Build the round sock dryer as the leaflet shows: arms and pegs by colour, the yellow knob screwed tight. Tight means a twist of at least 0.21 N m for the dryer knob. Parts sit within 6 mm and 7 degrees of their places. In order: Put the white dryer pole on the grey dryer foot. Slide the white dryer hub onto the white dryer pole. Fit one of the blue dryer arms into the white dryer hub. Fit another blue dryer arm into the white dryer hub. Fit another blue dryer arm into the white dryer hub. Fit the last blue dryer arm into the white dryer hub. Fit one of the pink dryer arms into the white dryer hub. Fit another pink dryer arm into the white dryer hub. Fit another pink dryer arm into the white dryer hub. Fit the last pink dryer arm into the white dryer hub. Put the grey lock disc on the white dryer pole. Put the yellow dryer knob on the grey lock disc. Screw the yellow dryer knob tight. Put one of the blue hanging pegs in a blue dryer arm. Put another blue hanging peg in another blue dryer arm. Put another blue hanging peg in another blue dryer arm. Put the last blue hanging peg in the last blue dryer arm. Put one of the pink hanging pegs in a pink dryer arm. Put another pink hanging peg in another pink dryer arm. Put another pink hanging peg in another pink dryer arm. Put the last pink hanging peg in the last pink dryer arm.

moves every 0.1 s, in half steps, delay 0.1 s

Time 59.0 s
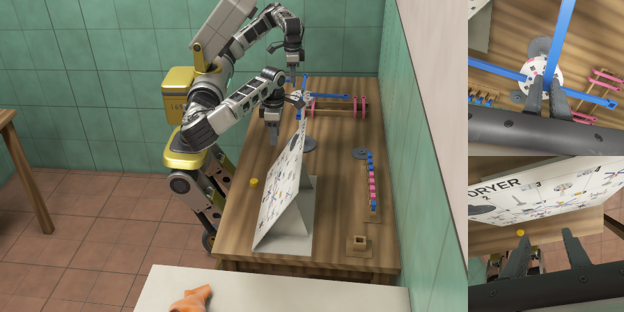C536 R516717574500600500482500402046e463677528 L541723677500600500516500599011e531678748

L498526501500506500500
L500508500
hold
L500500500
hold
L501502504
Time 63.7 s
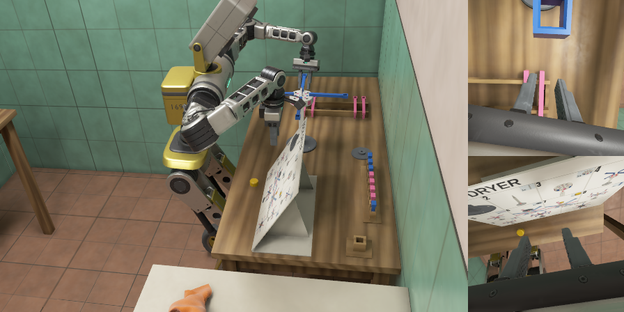C536 R516717574500600500482500402046e463677528 L560762731489594469405499532028e500702777

L502576499500484500500e506504500
L502562501500488500500e510504499
L501536502
L500510500
hold
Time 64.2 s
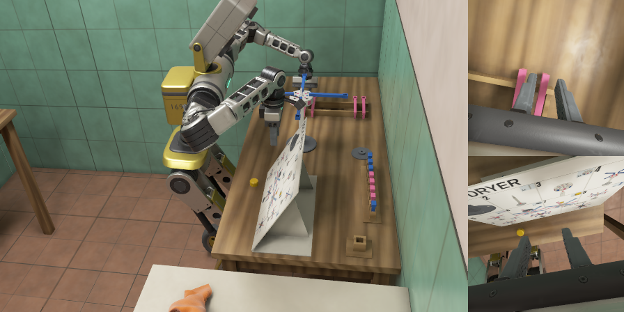C536 R516717574500600500482500402046e463677528 L560778732493594468402500521028e501702776

hold
L499514498
L497526497
L498532499
L500528500
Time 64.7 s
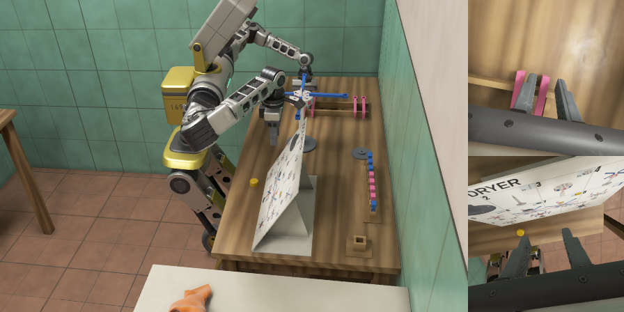C536 R516717574500600500482500402046e463677528 L560783731493594468402500521028e502703776

L500518500
L502506499500502500472
hold
hold
hold
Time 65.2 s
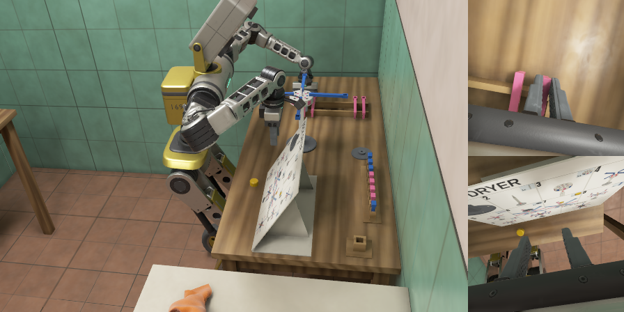C536 R516717574500600500482500402046e463677528 L560785731492594468402500522011e504704775

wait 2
L498478501
L498454501
L500430500500506500500
L500416500500512500500
L498402499500524500500
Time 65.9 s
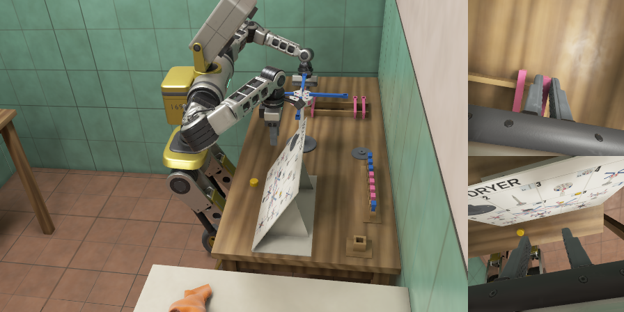C536 R516717574500600500482500402046e463677528 L560771731492594468403500526011e500702777

L495394497500536500500
L497384497500544500500
L496378495501550502500e529472486
L495376491501556502500e537464482
L497376488500560500500e543460476
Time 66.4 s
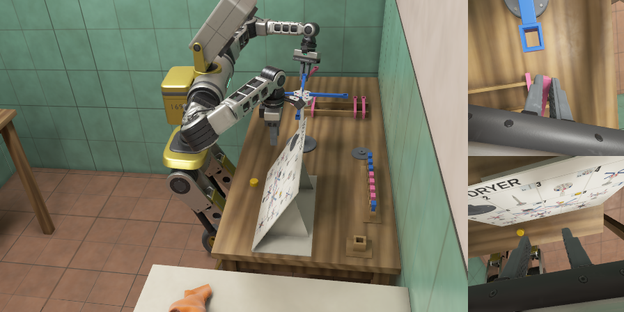C536 R516717574500600500482500402046e463676528 L558739730480595475422500563011e505696775

L496378485501562502500
L496382478501562502500e544448465
L497398474500556500500e533424462
L497414472500548500500e516404458
L497422468500546500500e508400452
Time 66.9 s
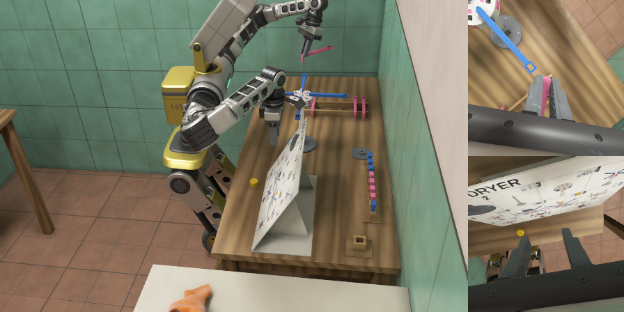C536 R516717574500600500482500402046e463677528 L557710724469595489465500594011e514678765

L497424449500550500500e510400437
L497430426500556500500e514406424
L495446406500562500500e525426415
L495462391500564500500e532446411
L497482383500562500500e537464409
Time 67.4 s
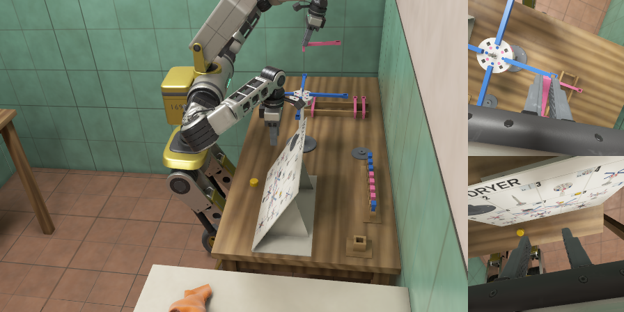C536 R516717574500600500482500402046e463677528 L556694703468594507519499598011e519656744

L497498383498560501500e538478411
L497520389498558501500e537492415
L497542397500554500500e535502422
L499570413500550500500e535514437
L501592435498548501500e536526455
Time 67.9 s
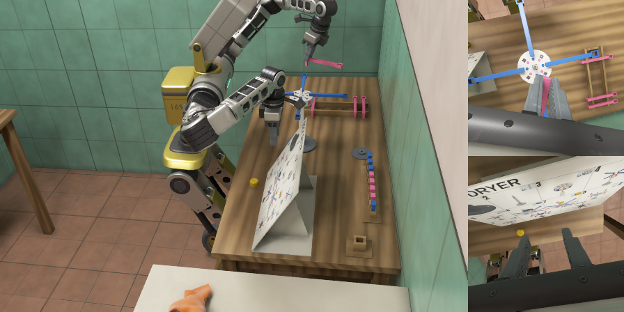C536 R516717574500600500482500402046e463676528 L555702675475594523566499575011e529654722

L502604460498542501500e532534475
L502602479498534499500e528534488
L502580491499520498500e520528497
L499554498e513520501
L500526500e504510501
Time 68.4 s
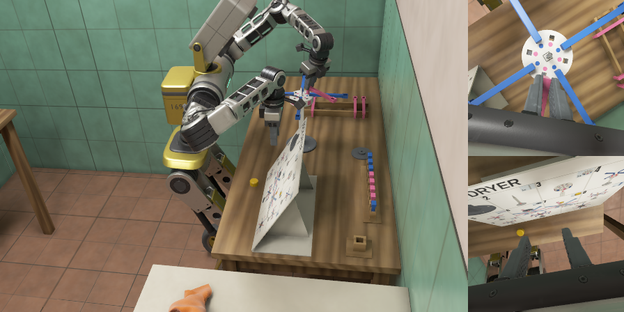C536 R516717574500600500482500402046e463677528 L556725668482594528583500555011e536662718

L500506500498500501500
hold
hold
L499502502
L497504503
L497506503
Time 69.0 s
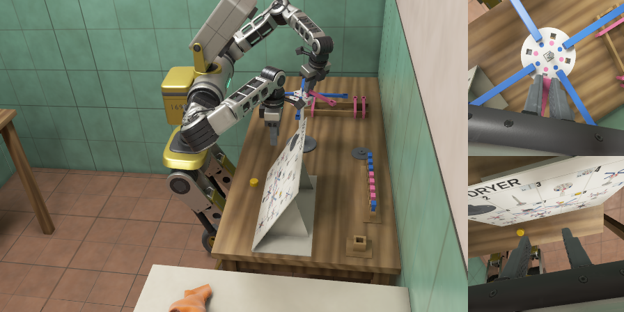C536 R516717574500600500482500402046e463677528 L555726669482594527583500555011e536663719

L499506502
L500510500
L500516500
L500524500
L500526500
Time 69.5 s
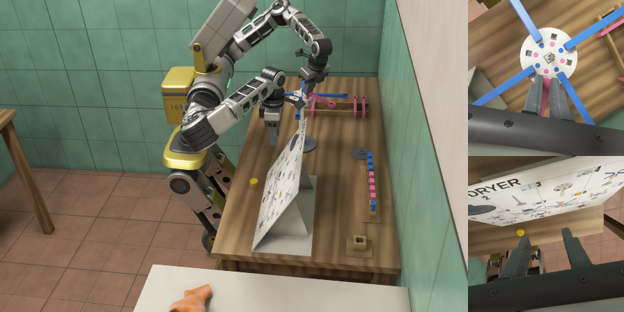C536 R516717574500600500482500402046e463677528 L555729669482594527583500555011e537664719

L500524500
L500518500
L500510500
Le497492497
hold
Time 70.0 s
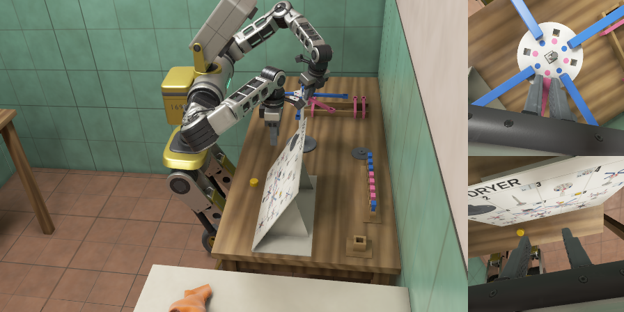C536 R516717574500600500482500402046e463677528 L555733669482594528583500555011e538665719

hold
hold
hold
L500500500500502500510
L500500500500502500509
hold
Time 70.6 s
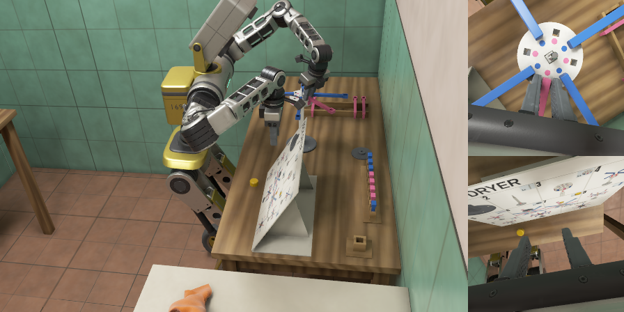C536 R516717574500600500482500402046e463677528 L555733669482594528584500555020e537665718

hold
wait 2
L500480500500498500500
L501458504500494500500
L502446524500482500500
L507446548500468500500
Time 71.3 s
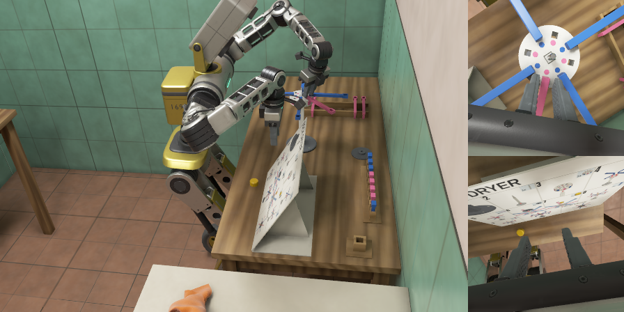C536 R516717574500600500482500402046e463677528 L555728670481594527582500558020e536663721

L515454579499454498500e471486568
L519466601497444497508e463492585
L520474611496436495500e457502594
L522478612496432493500e454510591
L524480610498428492500e452512581
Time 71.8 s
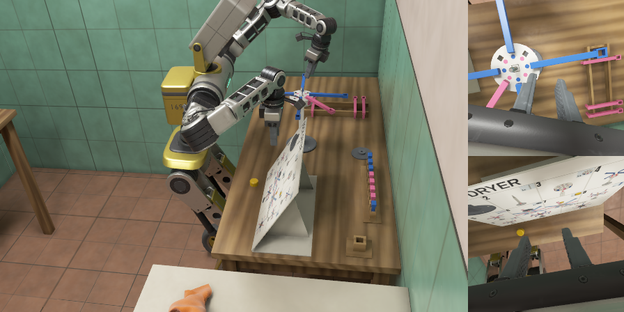C536 R516717574500600500482500402046e463677528 L560717694474596513544500590028e525662744

L524482605500428492500e453516571
L521488592500438492500e459516557
L518500576500446494500e469526548
L515532562502444493500e477540546
L515566554504438493500e480556549
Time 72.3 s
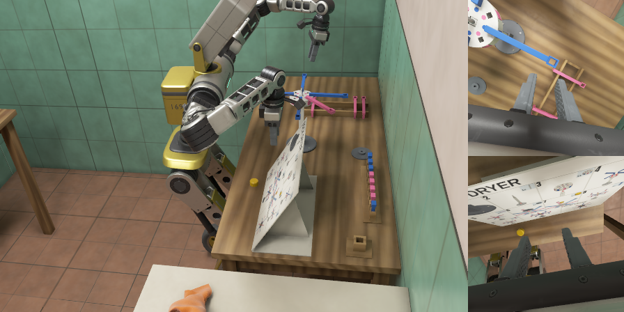C536 R516717574500600500482500402046e463677528 L565715719478597496485501599028e515669760

L514594544504432493500e483574550
L511610532506426490500e483578544
L508618523508426492500e481572536
L506618515506428492500e488562524
L505620511505432495500
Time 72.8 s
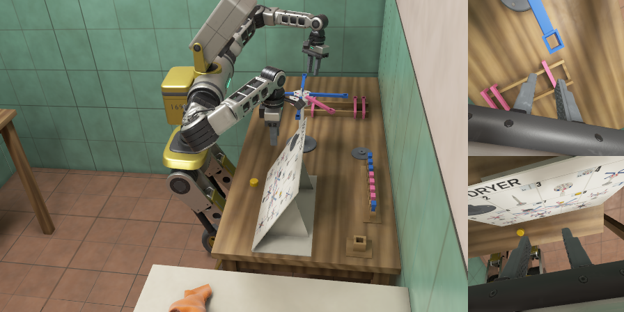C536 R516717574500600500482500402046e463677528 L568743728490599491427499569028e511688770

L504618507503438497500
L504606505504448499500
L501592502502460499500
L501578502499474498500
L501564502499482498500
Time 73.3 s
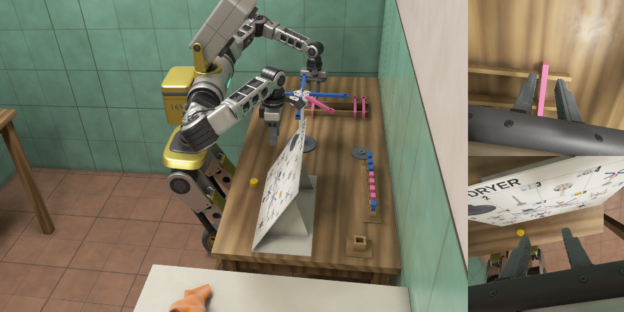C536 R516717574500600500482500402046e463677528 L569772730497599490404499527028e512695771

L502536499500490500500
hold
hold
hold
hold
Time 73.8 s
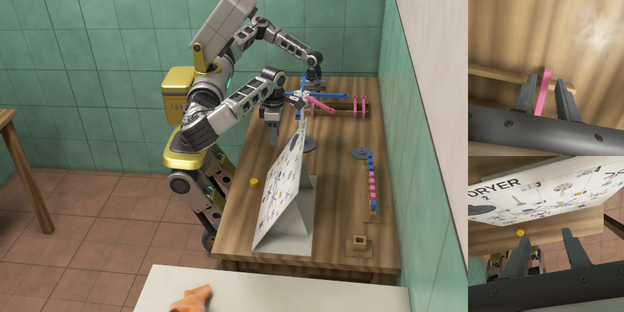C536 R516717574500600500482500402046e463677528 L569778730498599490402500521028e513697770

L498514501e499514502
L496528499e499520502
L496534501
L500528500
L500518500
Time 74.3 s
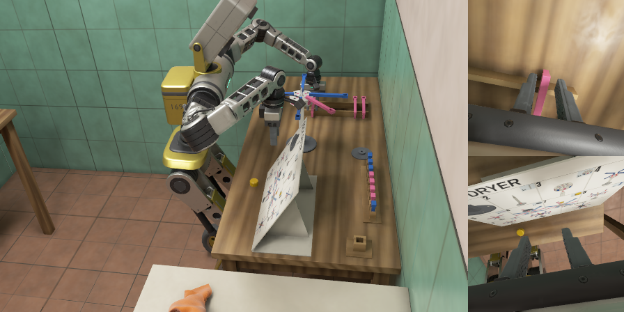C536 R516717574500600500482500402046e463677528 L569784730498599490402500521028e514700770

L500506500500502500472
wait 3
L500500500
hold
hold
L500480500
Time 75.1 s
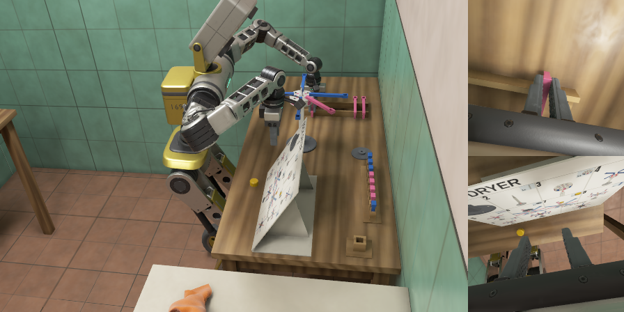C536 R516717574500600500482500402046e463677528 L569785730497599490402500522011e514700770

L500456500
L500434500500502500500
L499420498500506500500
L499404498500512500500
L499392496500520500500
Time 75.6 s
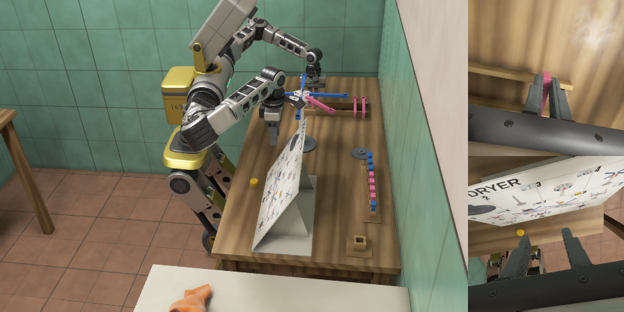C536 R516717574500600500482500402046e463677528 L569770730498599490403500525011e510697772

L498384492500526500500e496470499
L496382486501528502500
L495382481501530502500
L493386473501532502500
L490394461500532500500
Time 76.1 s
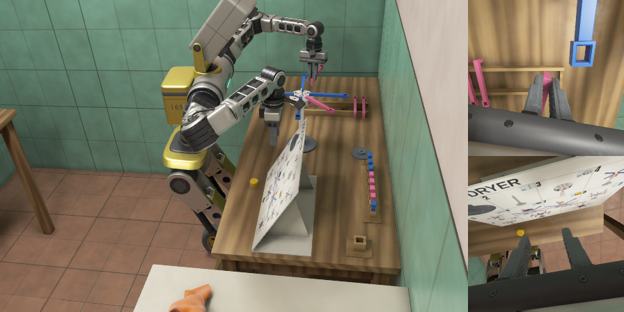C536 R516717574500600500482500402046e463677528 L568738726495599491412500548011e511689770

L487406445500532500500e526454472
L483426424500530500500
L480448404501530502500
L477476392501530502500
L476500388500528500500e544472449
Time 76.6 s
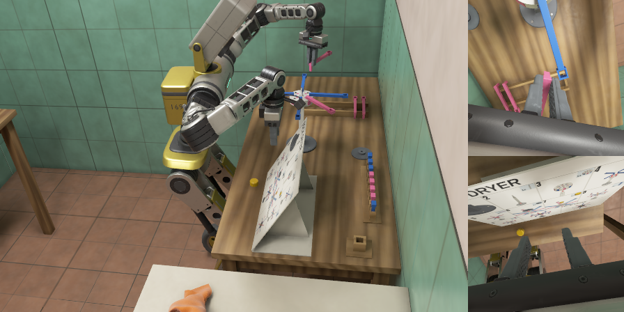C536 R516717574500600500482500402046e463677528 L563717707493599493430500572011e521678760

L478522394498524501500e542482449
L481534406498520501500e539490452
L486538433498512501500
L491532461
L498518484498502499500
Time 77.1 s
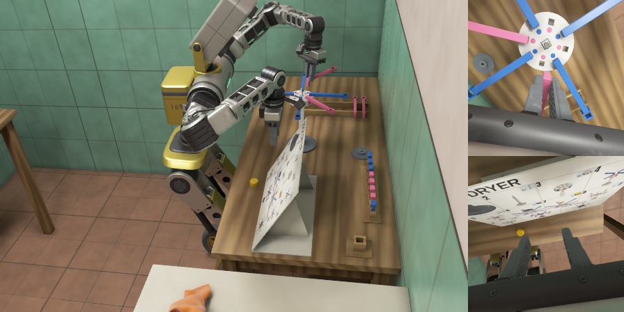C536 R516717574500600500482500402046e463676528 L558724683491599495444499583011e530676749

hold
L500500500
hold
hold
L501506502500498500500
L502510501
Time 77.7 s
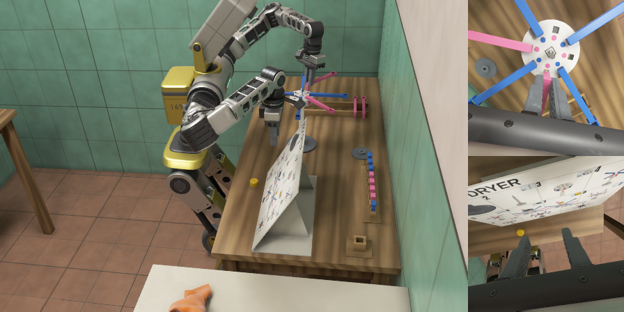C536 R516717574500600500482500402046e463677528 L558726682491599494445500583011e530676749

L502516499500498500500
L500518500
L500524500
L500526500
L500524500
